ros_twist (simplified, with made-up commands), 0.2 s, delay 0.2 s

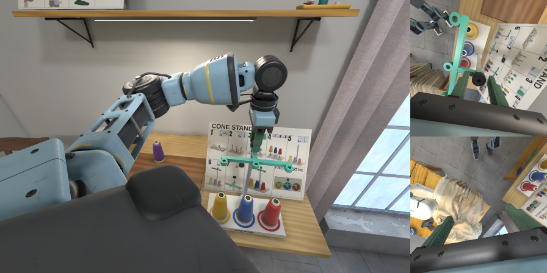R 401 -159 498, 0 0 -100, 0 100 0, 110. L 476 315 323, 2 1 -100, 68 74 2, 39. Base. Head 53 34. Camera 98 70 637, 50 66 -56, 80 -61 0

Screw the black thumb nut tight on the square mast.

right_twist: {linear: {x: 0.000, y: 0.000, z: 0.000}, angular: {x: 0.00, y: 0.00, z: 0.00}}
right_gripper: {position: 0.110}
left_twist: {linear: {x: -0.001, y: 0.000, z: 0.002}, angular: {x: -0.05, y: 0.00, z: 2.07}}
left_gripper: {position: 0.039}
cmd_vel: {linear: {x: 0.000, y: 0.000}, angular: {z: 0.00}}
head: {pan: 0.00, tilt: 0.00}
